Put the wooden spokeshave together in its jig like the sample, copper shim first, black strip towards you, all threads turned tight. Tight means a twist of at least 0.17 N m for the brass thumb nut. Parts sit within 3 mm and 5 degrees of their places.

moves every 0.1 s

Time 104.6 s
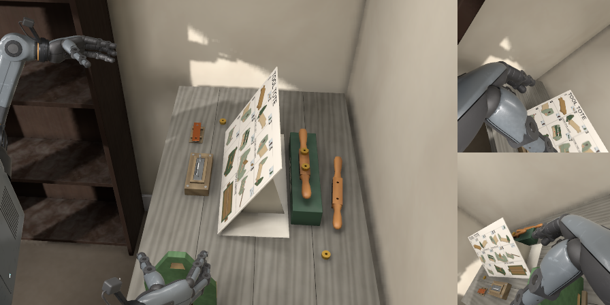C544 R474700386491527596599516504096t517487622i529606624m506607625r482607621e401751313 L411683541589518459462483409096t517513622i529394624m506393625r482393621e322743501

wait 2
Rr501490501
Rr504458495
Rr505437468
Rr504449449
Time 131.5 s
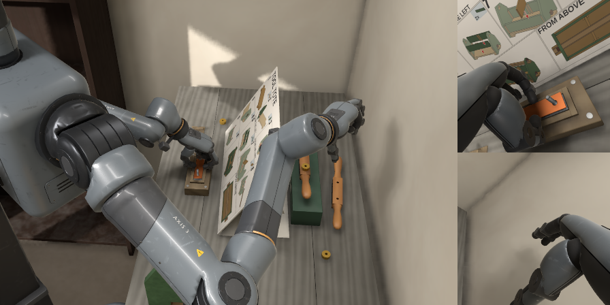C544 R567680458546584527545451575096t517487622i529606623m506607625r487540567e497665346 L480757507497600500401497488008t517472608i525439609m506456564r486457557e370687513

hold
hold
hold
Rt500505502i499495501m500494500 Lt500497499i500502499
Rt500511502i499489501m500489500 Lt499500500i500501500
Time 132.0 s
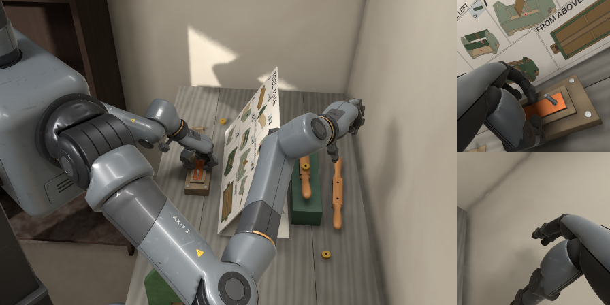C544 R567680458546584527544451575096t517488622i529604624m506606625r487540567e497665346 L480757507497600500401497488008t517472608i525439609m506456564r486457557e370687513

Rt500511502i499489501m500488500 Lt500501500i500499500
Rt500510500i499488500m500488500 Lt500502500i500498500
Rt500510500i499489500m500488500 Lt500503500i500497500
Rt500510500i499489500m500488500 Lt500506501i500492500m500501504r500501503
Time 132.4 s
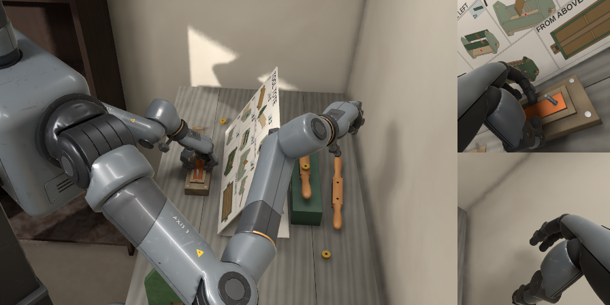C544 R567680458546584527544451575070t517502624i527588625m506590625r487540567e497665346 L480757507497600500401497488011t517474608i525437609m506456564r486457557e370687513

Rt500511500i499489500m500488500 Lt501506500i501491500m500500506r500501505
Rt500510500i499489500m500488500 Lt501504499m500500506r500501504
Rt500509500i500495500m500495500 Lt500501499m500500506r500501503
Rt500503500 Lm500500505r500502506
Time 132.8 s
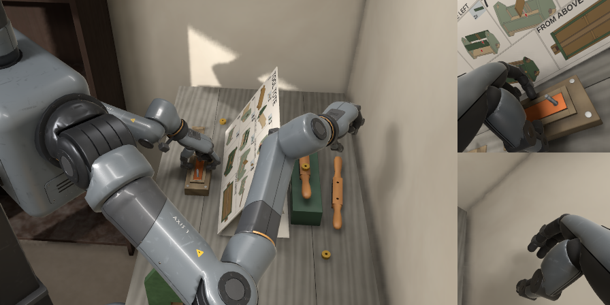C544 R567680458546584527544451575045t517515624i526576625m506576625r487540567e497665346 L480757507497600500401497488021t517480608i526428609m506456571r487459561e370687513

Rt500507499i500494499m500495499r500501498 Lr500502506
Rt500500499i500497500m500497500r500501500 L500501500r500501506
Rt500502500m500499500 Lm500500501r500499506
Rt501515498i499493499m500493499r500500499
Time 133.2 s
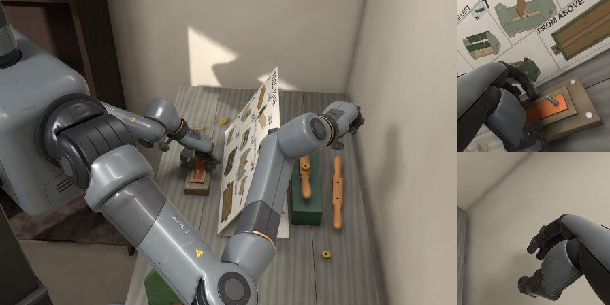C544 R567680458546584527544451575039t517518623i526573625m506573624r487541567e497665346 L480757507497600500401497488021t517480608i526428609m506456574r487461566e370687513

R500502499500501501500t500501500i500501500m500501500r500499500 L500498500
R500505496501502502500t499499500i500502500m500501500 L499489500
R498498491502503504500t499494501r500500501 L500478501500500499500
R494483487503505505500 L501468502501500497500r500500498e494491510
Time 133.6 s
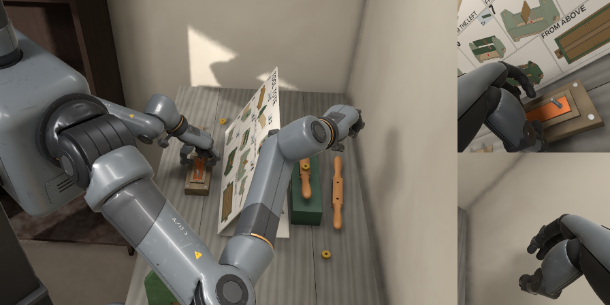C544 R567681456544585527548452573036t517521623i526573625m506573624r487540567e496665345 L480752507497600500401497488021t517480608i526428609m506456575r487460570e369686514

R489467484503507505500 L501466504502500493500r500500497e489492508
R485458481503509504500 L502466507504499488500r500500497e483496502
R482456479502510503500 L501469510506499485500e478501496
R480459478502512503500 L501473511506499483500
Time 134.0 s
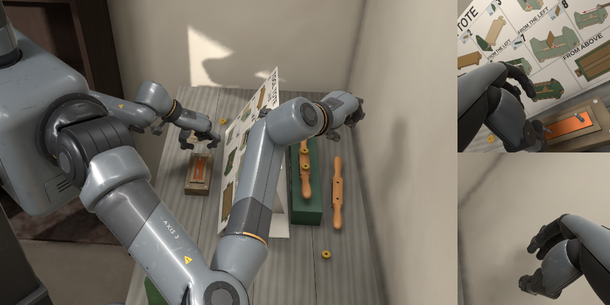C544 R560665448542587526559452564037t517520624i526573625m506573624r487540567e493660339 L481737510513599506402514488021t517480608i526428609m506456575r487460567e362684516

R482470478502512503500 L501475511507499483500
R485485480502511503500 L500475512507499483500
R491505484503511503500 L499474516507498484500
R497525490504511503500 L498471521507497485500
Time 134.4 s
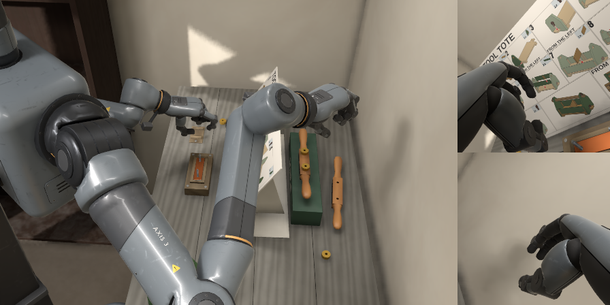C544 R554658440542588523571452551037t517520624i526573625m506573624r487540567e489662337 L482726516536592516408538489021t517480608i526428609m506456575r487460567e353687510

R503540496505512504500 L496467527506496489500
R508549501505512504500 L493466533503495495500
R510554504506512504500e487527513 L489468538501492498500
R511555507506512503500e487528516 L485473541501490500500
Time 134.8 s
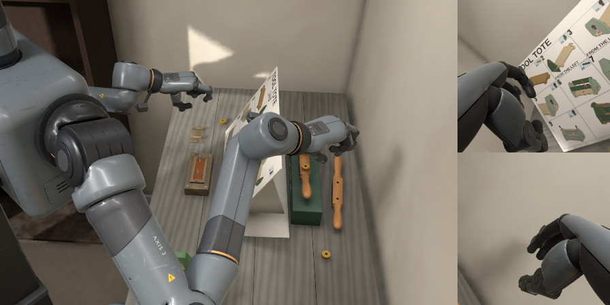C544 R557678439541588523582453534037t517520624i526573625m506573624r487540567e482673340 L479712530543587525414548484021t517480608i526428609m506456575r487460567e347684511

R512554507506511504500e487528520 L481481543500489501500
R512553508507510506500e488527522 L479486545498487501500
R512551507508509508500e491522521 L481492546497485502500
R513547507509508511500 L485495546496484504500
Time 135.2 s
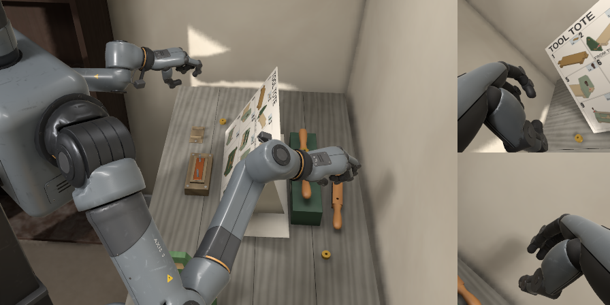C544 R562700443537589526589458516037t517520624i526573625m506573624r487540567e477684349 L470705549537588530418546467021t517480608i526428609m506456575r487460567e343679514

R514543506509506514500 L490494546496484502500
R513539506509504516500 L493492545498485498500e508501503
R512536505509503516500 L495491537500488495500e507503500
R511534504508503516500 L496490526501492495500
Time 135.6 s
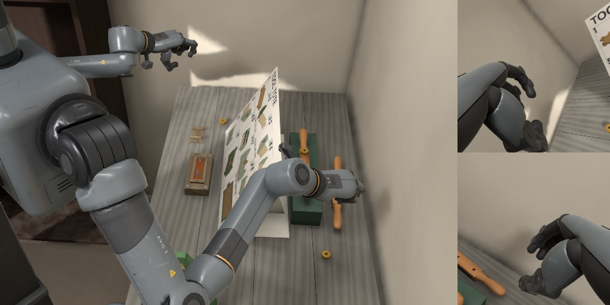C544 R567718446518591536597478505037t517520624i526573625m506573624r487540567e478689356 L466702568531589534427545448021t517480608i526428609m506456575r487460567e346679516

R511533504508503516500 L498492514502495497500
R511534504508502517500 L499496505
R512536504507502517500 L500499501
R512537504506502516500e517497515
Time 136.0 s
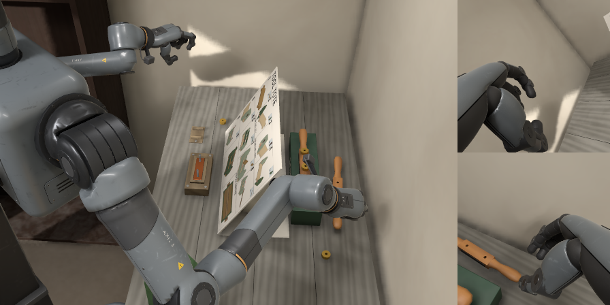C544 R572733448497589546600503501037t517520624i526573625m506573624r487540567e483689362 L465700572532587536431548446021t517480608i526428609m506456575r487460567e347680516

R510534503504502513500e515497514
R508527501503502509500
R503517501501502505500
R501507500
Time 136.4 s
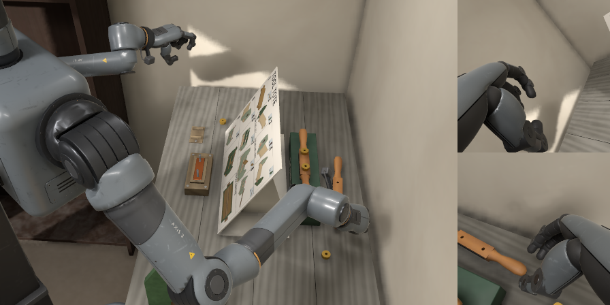C544 R575745449485585551598518498037t517520624i526573625m506573624r487540567e488689367 L466700572532587536431548446021t517480608i526428609m506456575r487460567e347680516

R500501499500500500500
hold
hold
R502509505
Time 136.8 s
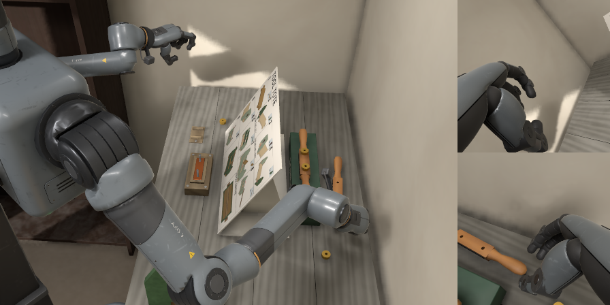C544 R575745449485585551598518498037t517520624i526573625m506573624r487540567e488689367 L465700572532587536431548446021t517480608i526428609m506456575r487460567e347680516

R503518510
R503521514
R502521513500501500500
R502518511500501499500
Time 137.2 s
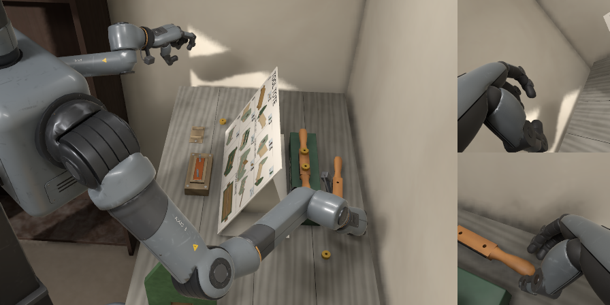C544 R576754454485585551598518498037t517520624i526573625m506573624r487540567e489690375 L465700572532587536431548446021t517480608i526428609m506456575r487460567e347680516

R501514509 L500500500500500499500
R500507505
R500502502
hold
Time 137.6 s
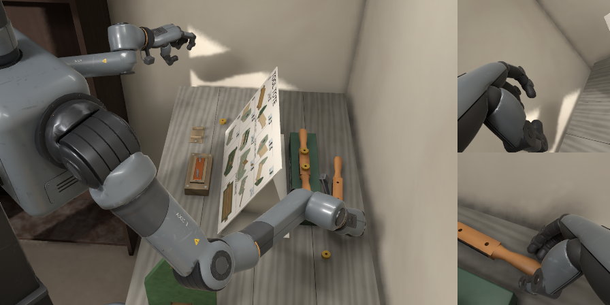C544 R576758456486585551598518498037t517520624i526573625m506573624r487540567e489691379 L465700572533587536431549446021t517480608i526428609m506456575r487460567e347680515

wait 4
R500500499
hold
hold
hold
R499500500t500507500i500495500m500496500
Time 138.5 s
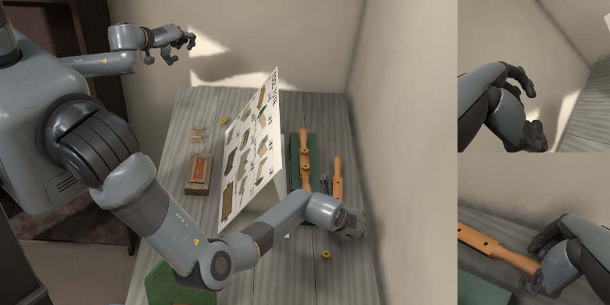C544 R576758456486585551598518498037t517520624i526573625m506573624r487540567e489691378 L466700572533587536431549446021t517480608i526428609m506456575r487460567e347680515

R498500501
Rt500506500i500495500m500496500
R499500500t500505500i500495500m500496500
Rt500504500i500495500m500496500
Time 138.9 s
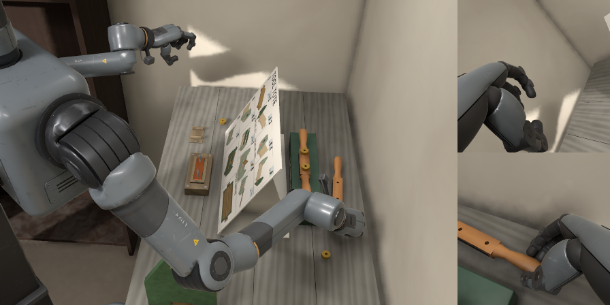C544 R576758456486585551598518497024t517527624i525567625m506568624r487540567e488691378 L465700572533587536431549446021t517480608i526428609m506456575r487460567e347680515

Rt500504500i500495500m500496500
Rt500499500i500500499m500496501
Rm500495500
Rt500505499i500497500m500500499
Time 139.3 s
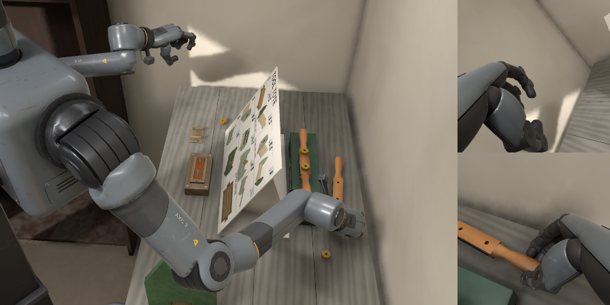C544 R576758456486585551598518497022t517526624i525566624m506564625r487540567e488691378 L465700572533587536431549446021t517480608i526428609m506456575r487460567e347680515

R500500499t501511498i500495500m500499499r500500498
R502499491t501513497i499494499m500499498r500500497
R505499482500499501500t501510498m500497499r500500497
R507499473500498501500t500505498r500500497
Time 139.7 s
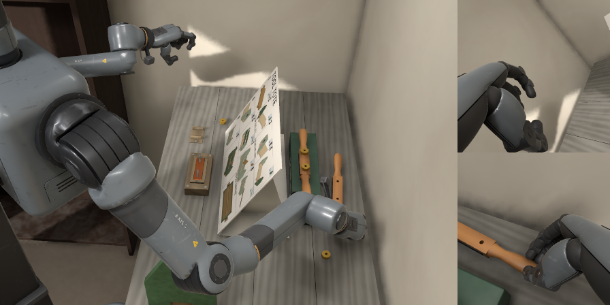C544 R577757453485585551598518498008t518537622i525561624m506563623r487540564e489691376 L465700572533587536431549446021t517480608i526428609m506456575r487460567e347680515

R507498468500498500500r500500497 L500499499
R505499462t500499500r500500497
R502498459500499500500t500500501m500499500r500500497
R498499456t499495502i500502501m500500501r500500505e496488467
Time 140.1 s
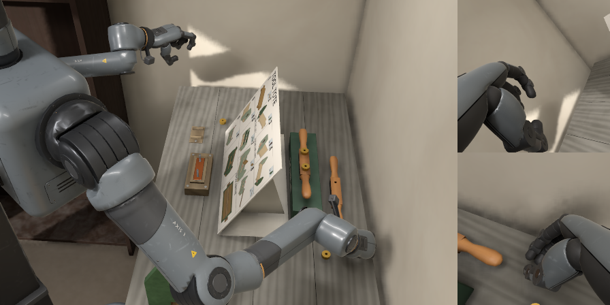C544 R579757437484585550598518500007t518537622i525560623m506562623r487540561e488687365 L466700572533587536431549446021t517480608i526428609m506456575r487460567e347680515

R496499455t499499502i500499501m500497501
R495500453t499501501m500497501
R495500453t500504500i500496500m500495500
R495500453t500505500i500496500m500495500
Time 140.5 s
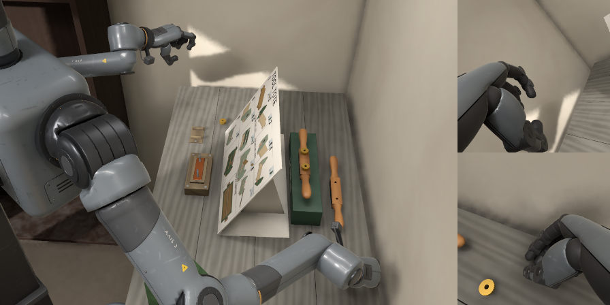C544 R577757417484585550598518500005t517537623i525559624m506559625r487540566e485682352 L465700572533587536431549446021t517480608i526428609m506456575r487460567e347680515

R496500466t500504500i500496500m500495500
Rt500504500i500496500m500495500
R500500498i500496500m500496500
Rt500502499i500499499m500499499
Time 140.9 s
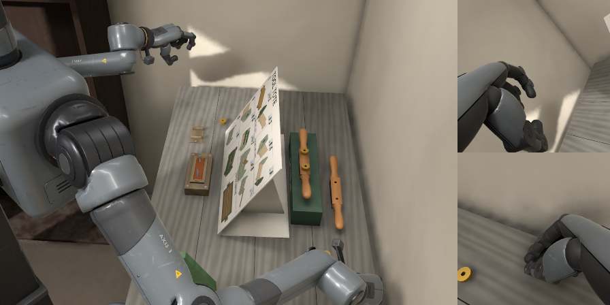C544 R576757408484585550598518501000t517541624i524554625m506553625r487540566e484679347 L465700572533587536431549446021t517480608i526428609m506456575r487460567e347680515

Rt501507498i500497499m500497498r500500499
Rt501512496i500495498m500495497r500500497
R500499500t501508498i500496499m500496499
R501497507t501501499i500501500m500502500r500500499
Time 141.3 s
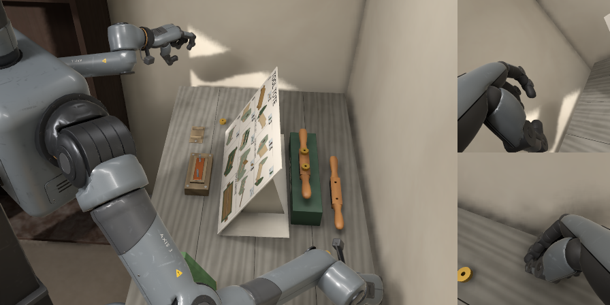C544 R576757409484585550598518500000t517544623i524554624m506551624r487540564e484679347 L465700572533587536431549446021t517480608i526428609m506456575r487460567e347680515

R502494516499500499500t500488501i501511501m500513501r500500502
R502492522498501499500t500478501i501515501m500517501r500500503
R502491525t500479501i502517500m500518501
R502492525499500500500
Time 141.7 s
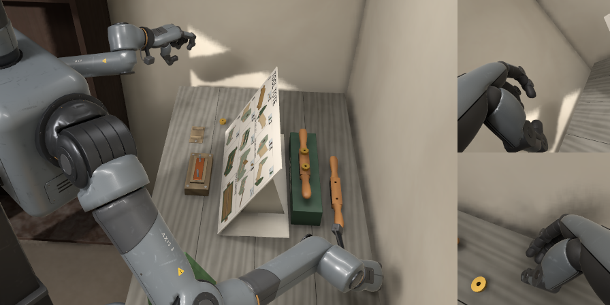C544 R577753417485586549599517499026t517526624i525568625m506568625r487540566e484681350 L465700572533587536431549446021t517480608i526428609m506456575r487460567e347680515

R502493526498500500500
R502494529498501499500
R501496531
R499498533498500499500
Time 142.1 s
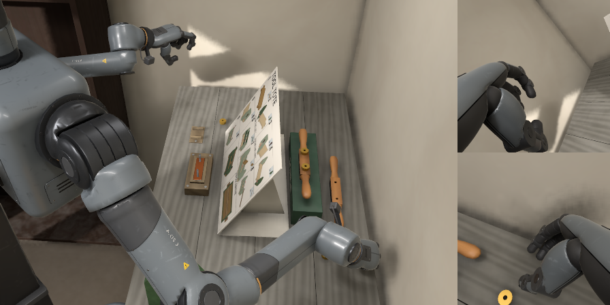C544 R578751429486587547599517498036t517521624i526574625m506573625r487540567e486685357 L465700572533587536431549446021t517480608i526428609m506456575r487460567e347680515

R499499534
R499499534498501499500
R499500534
R499500533499501499500
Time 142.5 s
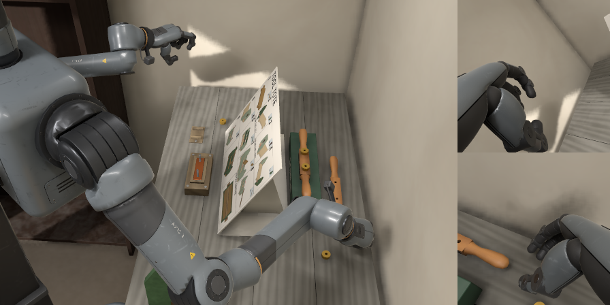C544 R577751443487588545599516497036t517521624i526574625m506573625r487540567e488688367 L465700572533587536431549446021t517480608i526428609m506456575r487460567e347680515

R499502532498500499500
R500505528
R500508523
R500511518
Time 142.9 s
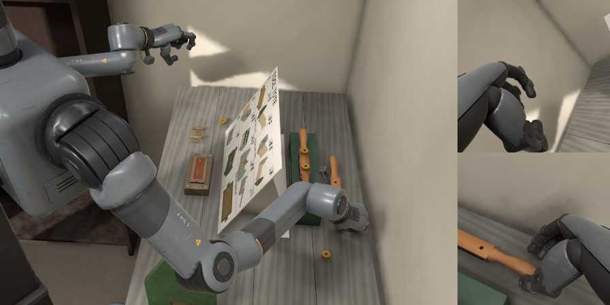C544 R577753455488589543599515497036t517521624i526574625m506573625r487540567e490690378 L465700572533587536431549446021t517480608i526428609m506456575r487460567e347680515

R501512515
R501512512
R500510508
R500506505
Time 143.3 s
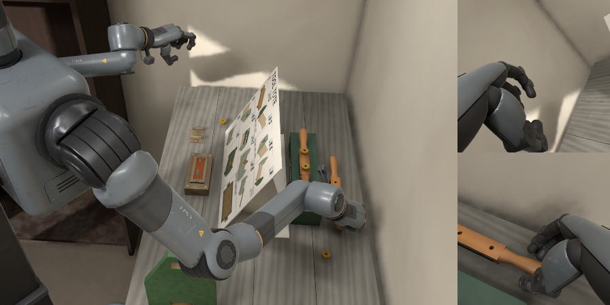C544 R577758461488589543599515497036t517521624i526574625m506573625r487540567e491691384 L465700572533587536431549446021t517480608i526428609m506456575r487460567e347680515

R500502502
R500500500
hold
Rt500505500i500498500m500497500
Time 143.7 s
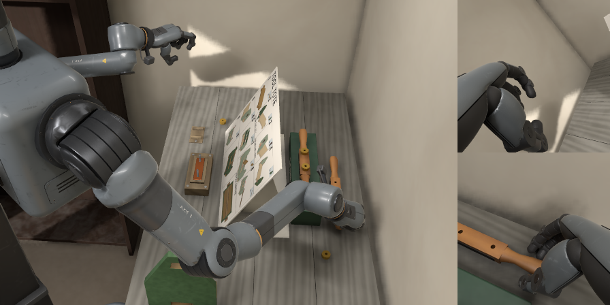C544 R577759461488589544599515497036t517521624i526574625m506573625r487540567e491691385 L465700572533587536431549446021t517480608i526428609m506456575r487460567e347680515

Rt500508500i500495500m500494500
R500500500
Rt500506500i500495500m500494500
Rt500505500i500495500m500494500
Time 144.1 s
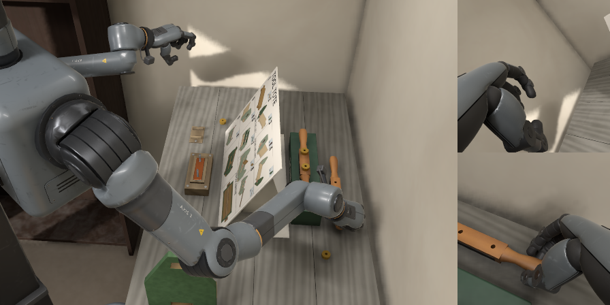C544 R577759461488589544599515497021t517529624i525568625m506566625r487540567e491691385 L465700572533587536431549446021t517480608i526428609m506456575r487460567e347680515

Rt500505500i500495500m500494500
Rt500500499i500495500m500499499
Rt500502499i500499500m500497499
Rt501509498i500497499m500495498r500500499
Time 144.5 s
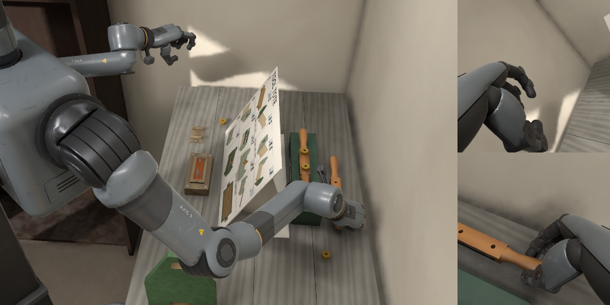C544 R577759461488589544599515497019t517529624i525565625m506564625r487540567e491691385 L465700572533587536431549446021t517480608i526428609m506456575r487460567e347680515

Rt501517495i500495498m500492497r500500497
R500500500t502522493i499491497m500490496
Rt502520494r500500497
Rm500489496r500500497
Rr500500497
